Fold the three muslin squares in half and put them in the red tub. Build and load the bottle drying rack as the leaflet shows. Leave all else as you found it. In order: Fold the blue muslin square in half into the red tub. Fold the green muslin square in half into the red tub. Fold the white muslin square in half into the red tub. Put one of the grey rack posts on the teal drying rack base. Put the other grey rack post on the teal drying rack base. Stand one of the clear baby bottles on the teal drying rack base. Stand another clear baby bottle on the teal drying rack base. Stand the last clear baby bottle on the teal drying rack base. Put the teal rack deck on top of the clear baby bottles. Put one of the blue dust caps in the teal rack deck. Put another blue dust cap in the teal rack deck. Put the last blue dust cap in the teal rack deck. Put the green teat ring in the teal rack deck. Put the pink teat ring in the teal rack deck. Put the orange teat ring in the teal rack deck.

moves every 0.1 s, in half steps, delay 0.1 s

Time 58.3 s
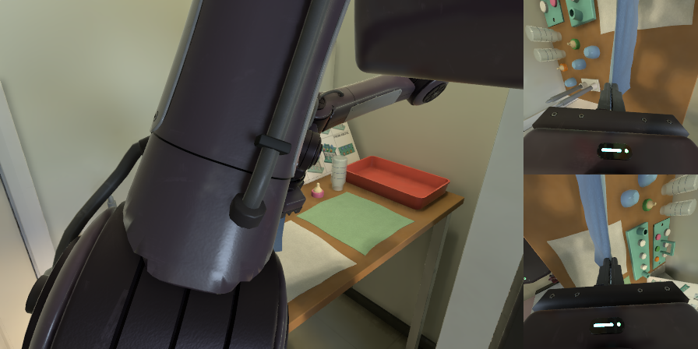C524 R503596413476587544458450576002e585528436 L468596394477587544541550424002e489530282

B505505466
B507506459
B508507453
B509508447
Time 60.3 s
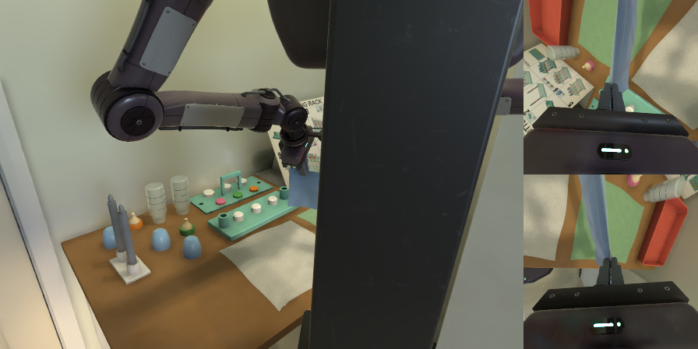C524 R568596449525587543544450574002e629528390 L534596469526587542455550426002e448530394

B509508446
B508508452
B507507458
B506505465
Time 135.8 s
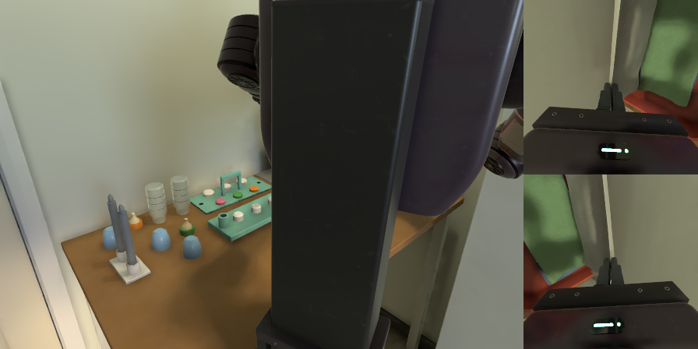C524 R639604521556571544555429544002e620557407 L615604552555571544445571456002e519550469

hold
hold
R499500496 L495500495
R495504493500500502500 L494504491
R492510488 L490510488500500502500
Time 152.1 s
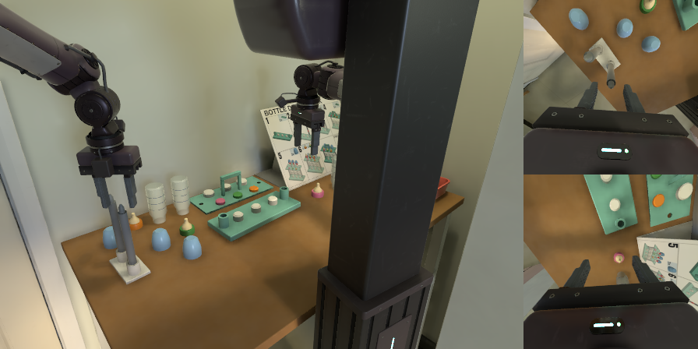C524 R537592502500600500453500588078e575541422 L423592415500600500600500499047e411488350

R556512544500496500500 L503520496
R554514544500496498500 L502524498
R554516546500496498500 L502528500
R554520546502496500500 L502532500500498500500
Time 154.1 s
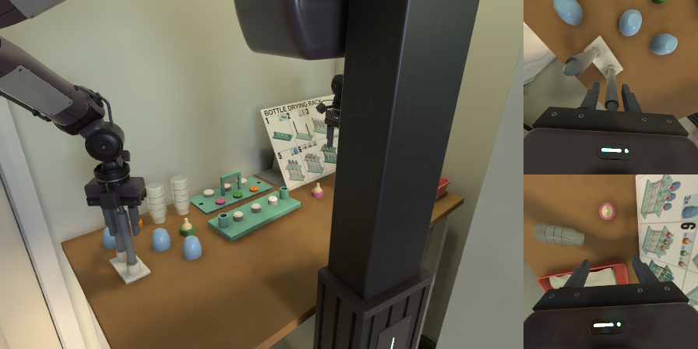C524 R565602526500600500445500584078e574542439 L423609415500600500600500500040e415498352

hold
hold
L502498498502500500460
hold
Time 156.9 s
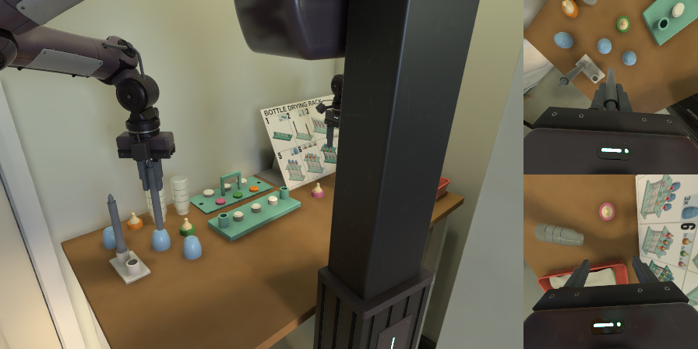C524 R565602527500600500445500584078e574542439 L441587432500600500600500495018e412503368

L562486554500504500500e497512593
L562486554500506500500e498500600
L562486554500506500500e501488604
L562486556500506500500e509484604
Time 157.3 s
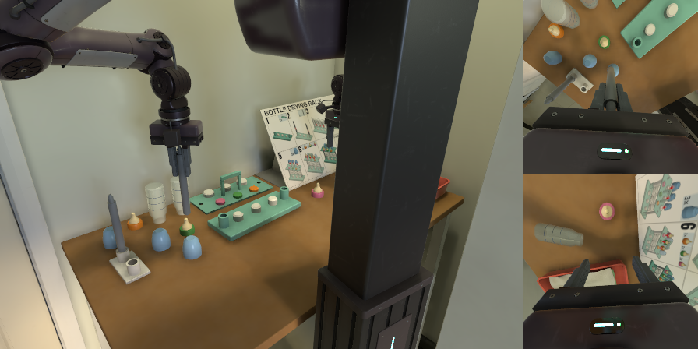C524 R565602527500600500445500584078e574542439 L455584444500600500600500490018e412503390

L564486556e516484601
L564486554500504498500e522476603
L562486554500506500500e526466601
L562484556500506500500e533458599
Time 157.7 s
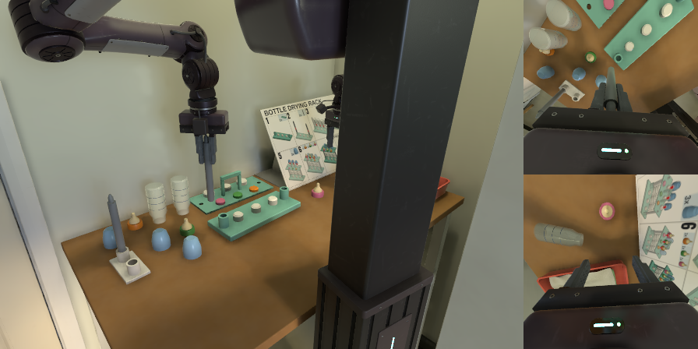C524 R566602527500600500445500584078e574542439 L469582457500600500599500487018e417498413

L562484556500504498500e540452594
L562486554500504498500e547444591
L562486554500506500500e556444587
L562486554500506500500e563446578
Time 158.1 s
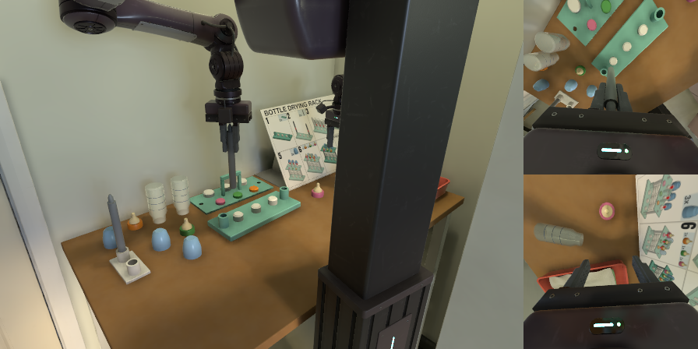C524 R566602527500600500445500584078e574542439 L483579470500600499599500483018e427486433

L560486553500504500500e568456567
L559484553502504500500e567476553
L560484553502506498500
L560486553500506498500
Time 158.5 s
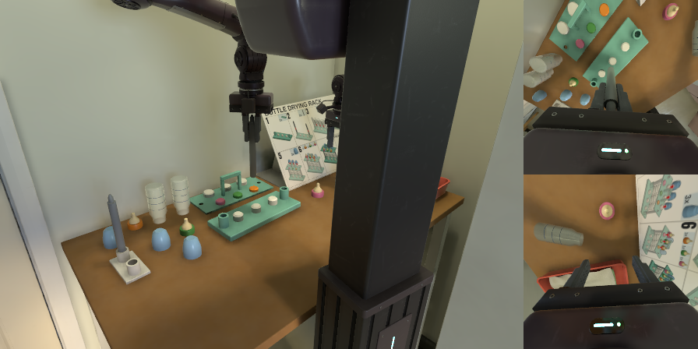C524 R566602527500600500445500584078e574542439 L497576483499600500598500479018e442480446

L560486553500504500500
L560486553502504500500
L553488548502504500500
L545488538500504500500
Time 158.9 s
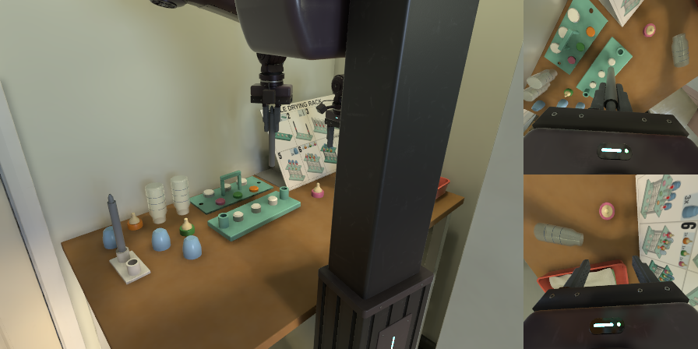C524 R566602527500600500445500584078e574542439 L511573495500600499597500475018e459480452

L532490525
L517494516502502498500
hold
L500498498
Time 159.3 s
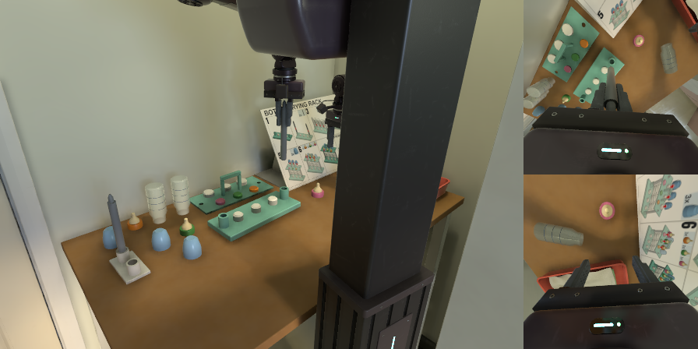C524 R566602527500600500445500584078e574542438 L517572501500600499596500473018e466479454

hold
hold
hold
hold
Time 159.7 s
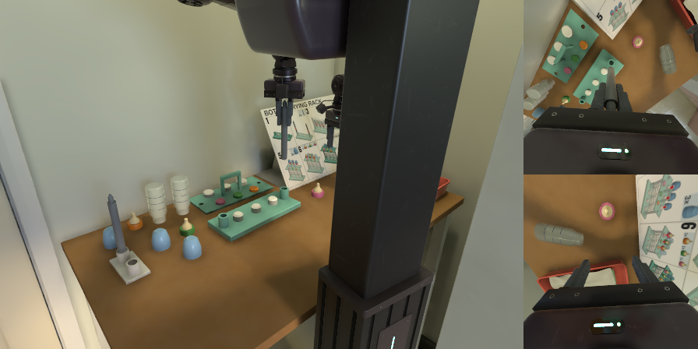C524 R566602527500600500445500584078e574542439 L517572501500600500596500474018e466479454

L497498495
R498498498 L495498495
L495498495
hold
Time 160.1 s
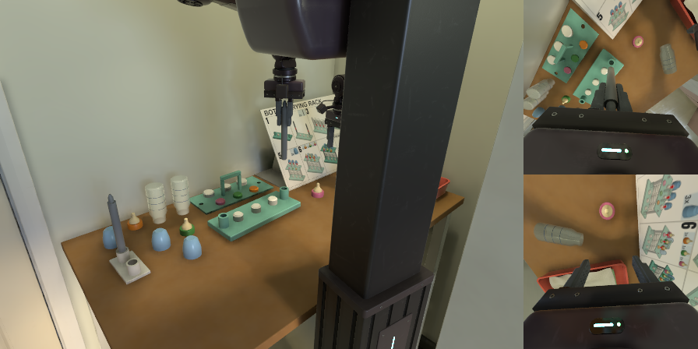C524 R566602527500600500445500584078e574542439 L517572501500600500596500474018e465479454

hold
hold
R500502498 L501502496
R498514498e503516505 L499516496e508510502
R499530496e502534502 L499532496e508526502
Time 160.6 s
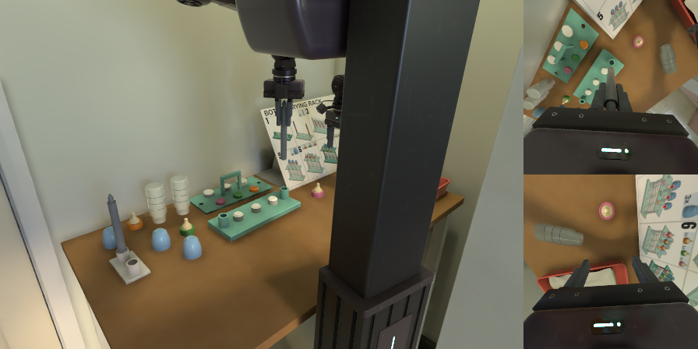C524 R566603527500600500445500584078e574542439 L517572501500600500596500474018e465479454

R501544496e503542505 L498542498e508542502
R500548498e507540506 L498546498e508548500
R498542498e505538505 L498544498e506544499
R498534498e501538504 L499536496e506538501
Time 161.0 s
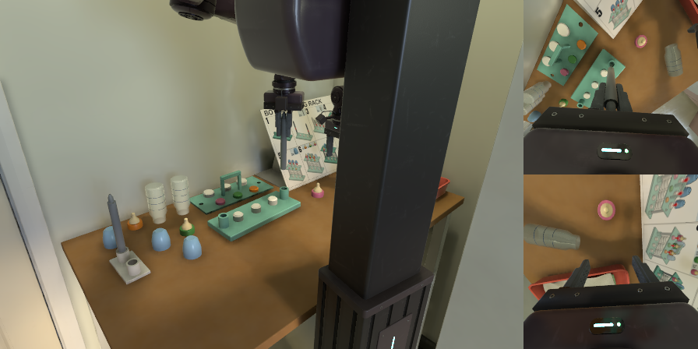C524 R566612527500600500445500584078e575550439 L517582501500600499596500474018e466488454

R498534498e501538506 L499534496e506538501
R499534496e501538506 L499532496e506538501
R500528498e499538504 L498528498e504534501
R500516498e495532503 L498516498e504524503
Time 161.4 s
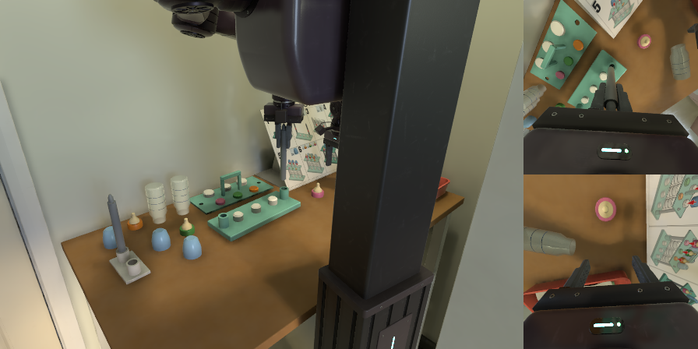C524 R566622527500600500445500584078e575561438 L517591501500600499596500474018e466498454

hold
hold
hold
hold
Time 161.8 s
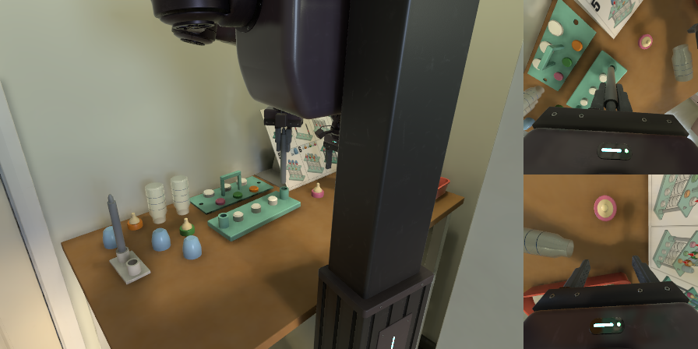C524 R566623527500600500445500584078e574563438 L517592501500600500596500474018e466499454

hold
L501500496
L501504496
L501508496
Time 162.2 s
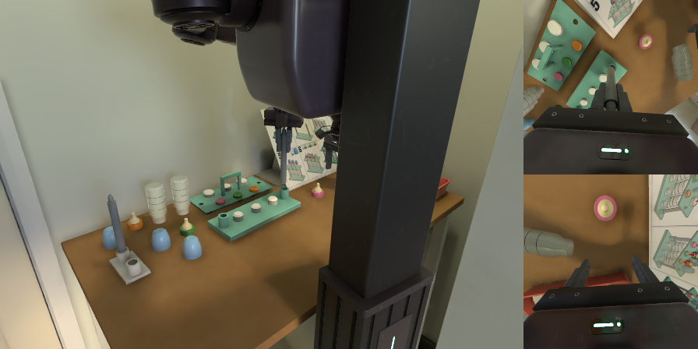C524 R566623527500600500445500584078e574563438 L517593501500600500596500474018e466499454

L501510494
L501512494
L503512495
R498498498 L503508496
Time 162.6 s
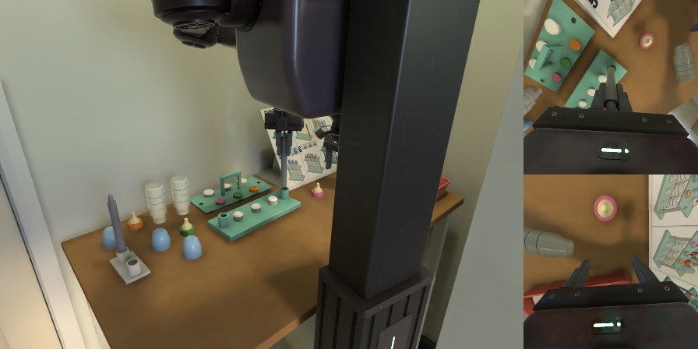C524 R566623527500600500445500584078e574563438 L517596500500600500596500474018e467501454

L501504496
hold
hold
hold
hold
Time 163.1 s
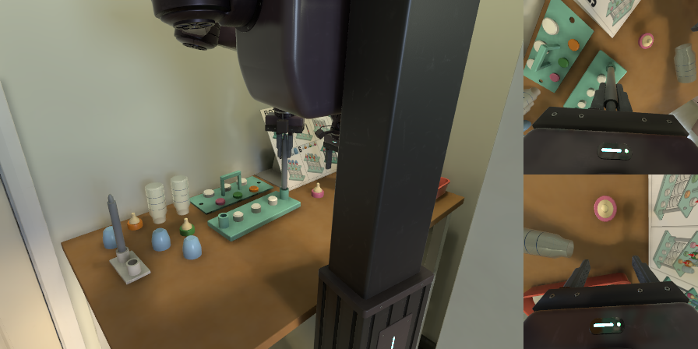C524 R566623527500600500445500584078e574563438 L518597500500600500596500474018e467501453

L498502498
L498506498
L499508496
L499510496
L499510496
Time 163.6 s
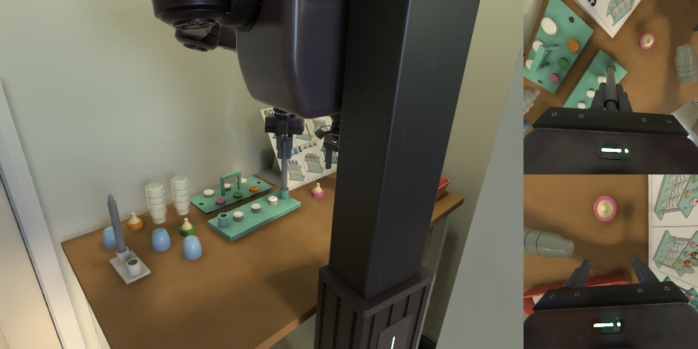C524 R566623527500600500445500584078e574563438 L517598500500600500596500474018e467502453

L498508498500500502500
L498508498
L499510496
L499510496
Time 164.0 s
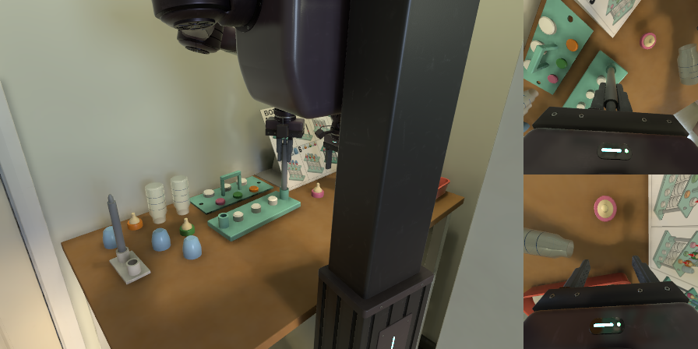C524 R566623527500600500445500584078e574563438 L518601500500600500596500474018e468504453

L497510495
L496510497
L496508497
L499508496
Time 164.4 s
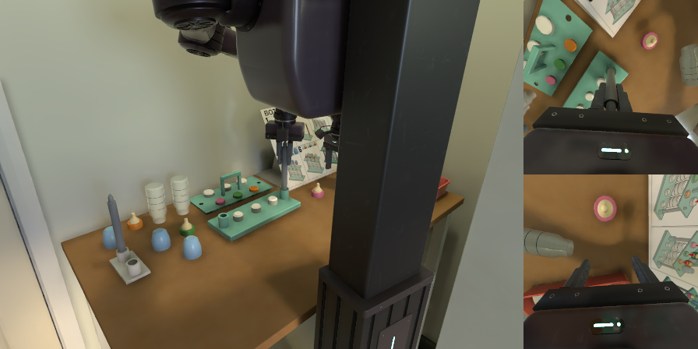C524 R566623527500600500445500584078e574563438 L517603500500600500596500474018e469505453

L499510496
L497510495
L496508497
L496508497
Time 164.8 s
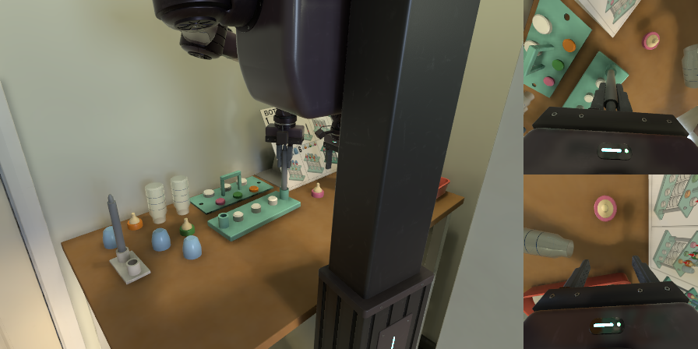C524 R566623527500600500445500584078e574563438 L517606500500600500596500474018e470506453

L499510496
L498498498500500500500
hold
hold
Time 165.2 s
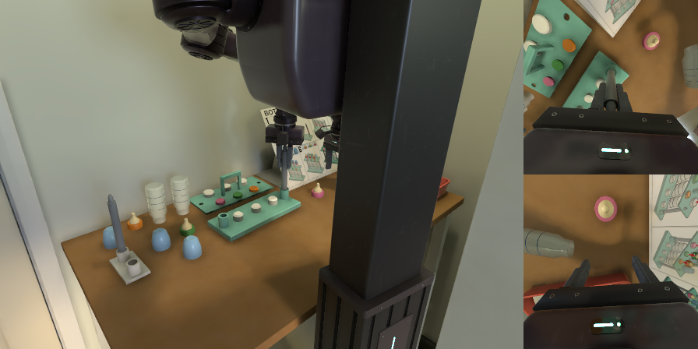C524 R566623527500600500445500584078e574563439 L517606500500600499596500474018e470506453

hold
hold
hold
L499500496
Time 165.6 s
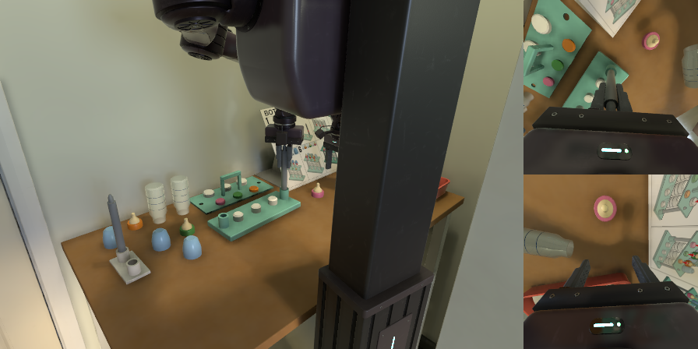C524 R566623527500600500445500584078e574563438 L517606500500600499596500474018e469506453

L499506496
L499510496500500502500
L499512496
L497514495
hold
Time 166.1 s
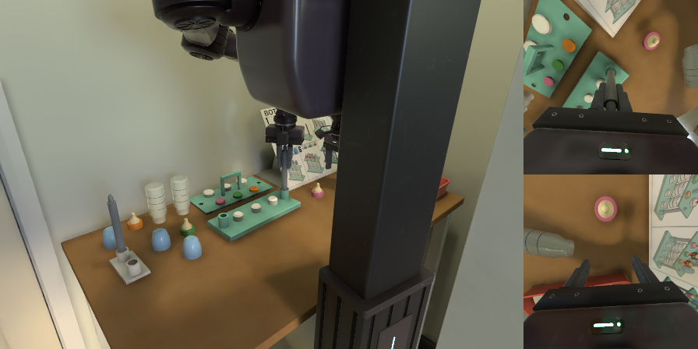C524 R566623526500600500445500584078e574563439 L518606500500600500596500474018e470507453

L496516497
hold
L497514495
hold
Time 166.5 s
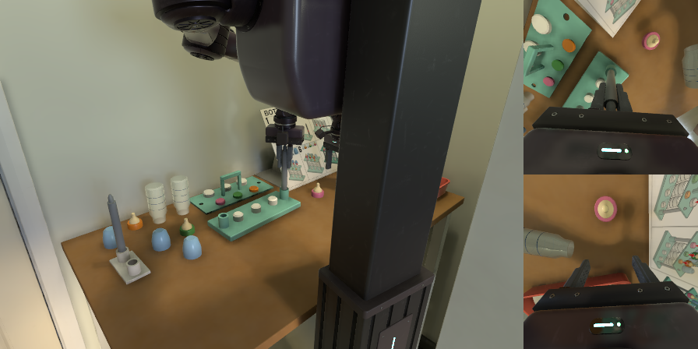C524 R566623526500600500445500584078e574563439 L518606500500600499596500473018e471507453

hold
hold
L498502498
L497506495
L497504495
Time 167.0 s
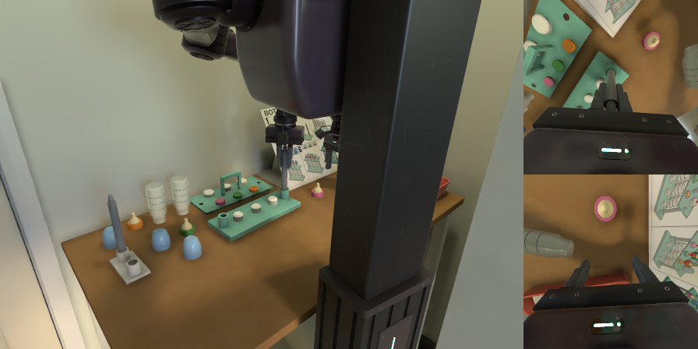C524 R566623527500600500445500584078e574563439 L518606500500600499596500473018e470507453

L497500495
L497498495
L497496495
hold
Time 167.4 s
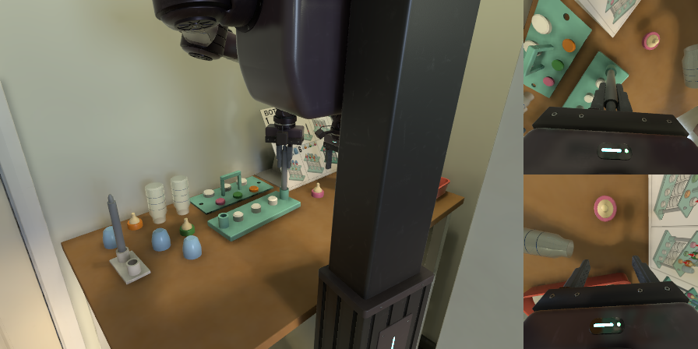C524 R566623527500600500445500584078e574563438 L517606500500600499596500474018e469507453

hold
hold
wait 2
L499494496
L499492496
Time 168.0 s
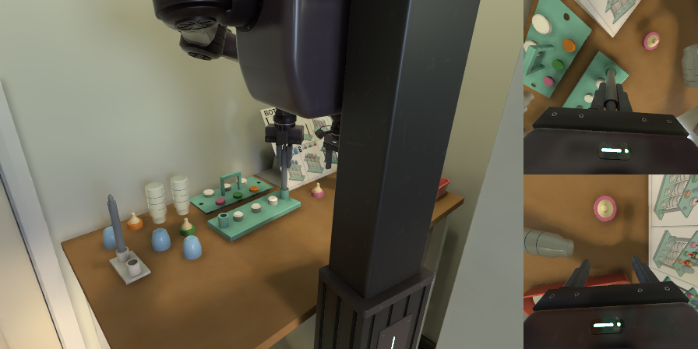C524 R566623527500600500445500584078e574563438 L517605500500600499596500474018e469506453

hold
hold
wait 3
L497502495
L497512495
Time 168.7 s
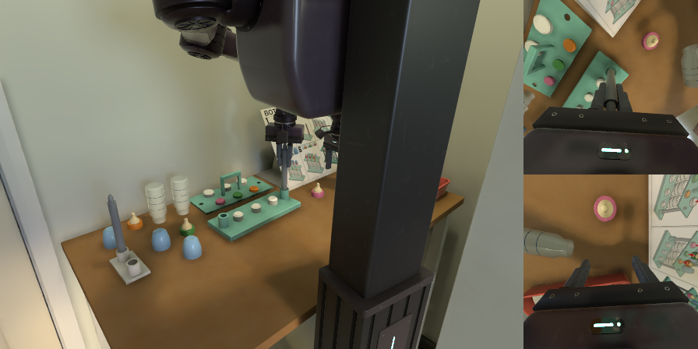C524 R566623527500600500445500584078e574563438 L517605500500600500596500474018e469506453

L497518495
L499518496
L497522495
L496524497e509522494
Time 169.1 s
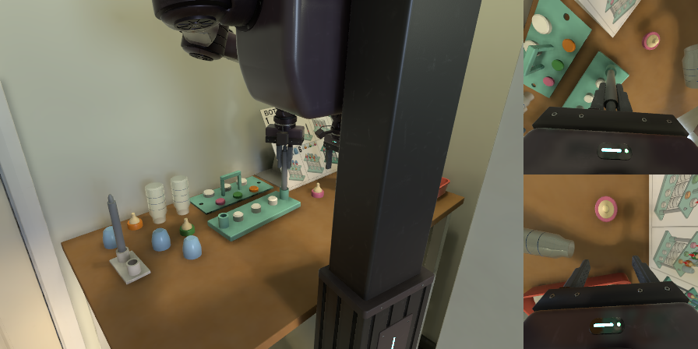C524 R566623526500600500445500584078e574563439 L518606500500600500596500473018e470507453

hold
L497524495e504526491
L495524493
L495524493
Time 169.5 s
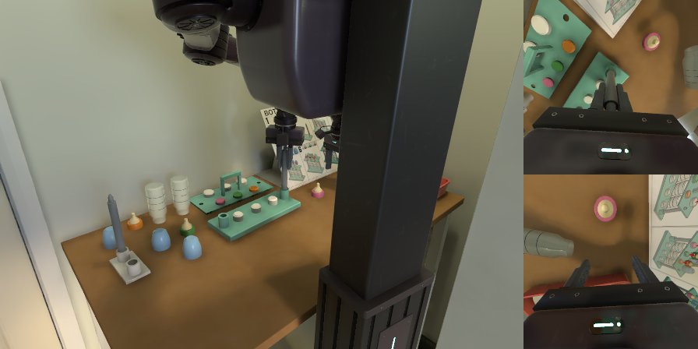C524 R566623527500600500445500584078e574563439 L518607500500600500596500474019e470510452

hold
L497524493
hold
hold
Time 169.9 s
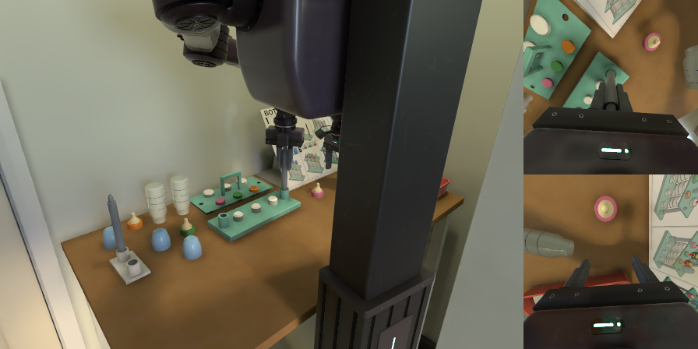C524 R566623526500600500445500584078e574563439 L518607500500600500596500474018e471510452

hold
L497504495
L495506493
L495502493
L497498493500500500526
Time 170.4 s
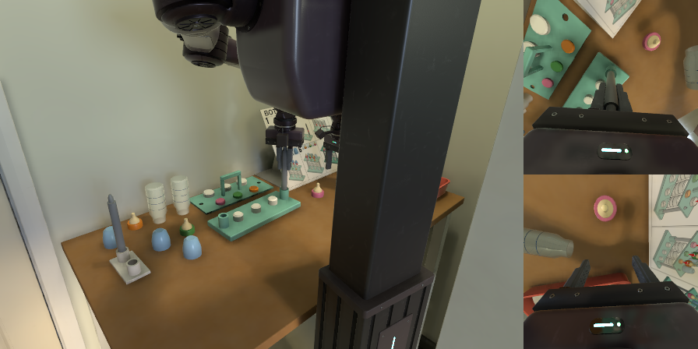C524 R566623527500600500445500584078e574563439 L518607500500600500596500474018e470510452

L497496493
hold
hold
hold
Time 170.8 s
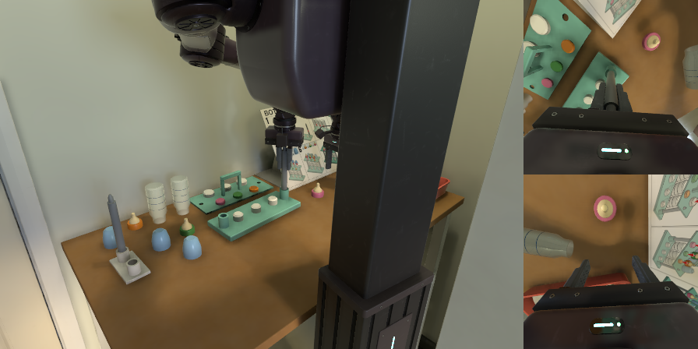C524 R566623527500600500445500584078e574563438 L517607500500600500596500473025e469510451

hold
hold
hold
hold
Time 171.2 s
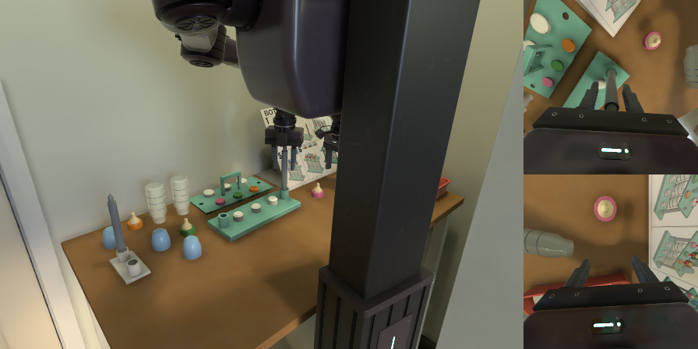C524 R566623527500600500445500584078e574563438 L517607500500600499596500474044e469510452

R498494498 L499494496
R498482498e501484504 L499482496e506484501
R500466498e501466504 L498466498e508466502
R501454496e499458506 L498454498e506458501
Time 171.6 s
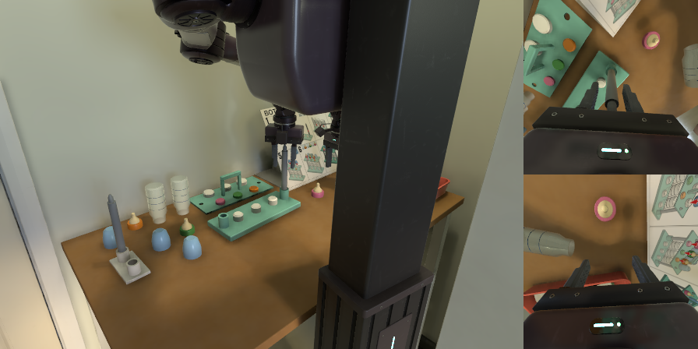C524 R566619527500600500445500584078e574559438 L517603500500600499596500473044e469506452

R499448496e497460505 L499450496e502458500
R498452498e499460506 L499454496e504458501
R498458498e501460506 L498456498e506460501
R500460498e501460506 L500458498e506460501
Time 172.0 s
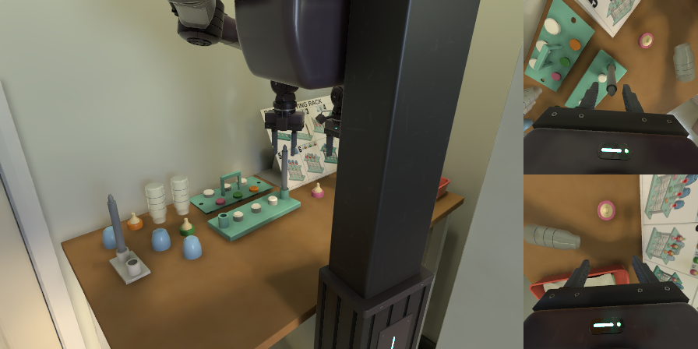C524 R565608527500600500445500584078e573550438 L517592500500600499596500473044e469497452

R500460498e501460506 L499462496e506462501
R501470496e507460506 L499470496e508466500
R499486496e507474506 L499486496e511480498
hold
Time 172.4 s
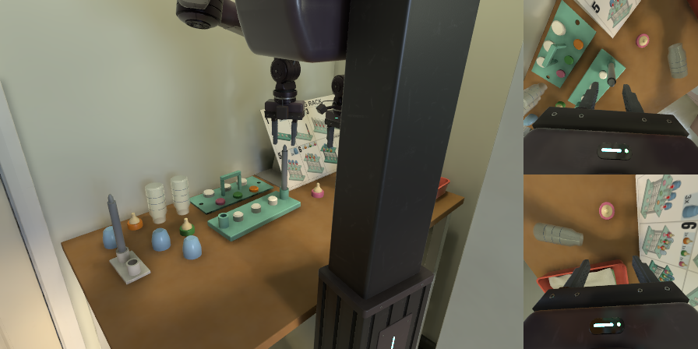C524 R566602527500600500445500584078e574543438 L517586500500600499596500474044e469490452

hold
R500496500
hold
hold
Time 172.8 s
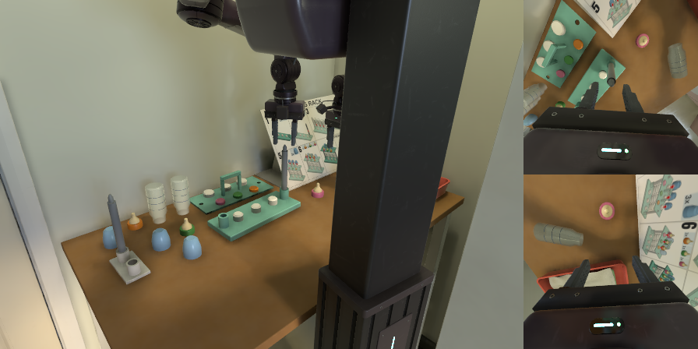C524 R566603527500600500445500584078e574542438 L517587500500600499596500474044e469490452

L499492496
L497486495
L490482490
L483478484
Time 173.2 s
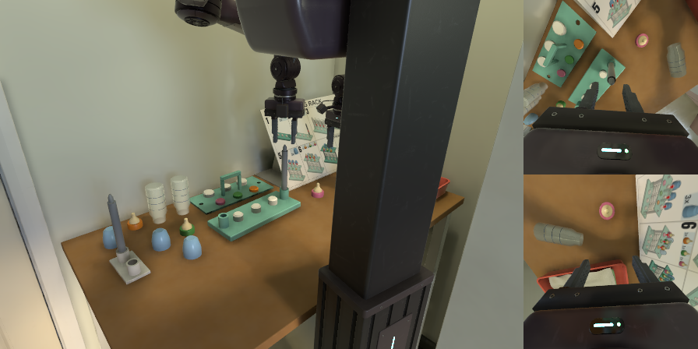C524 R566603527500600500445500584078e574542438 L516584499500600499596500474044e467489452

L468478475500498500500
L456482466500496500500
L444490456500496500500
L434496452500496500500e427490477
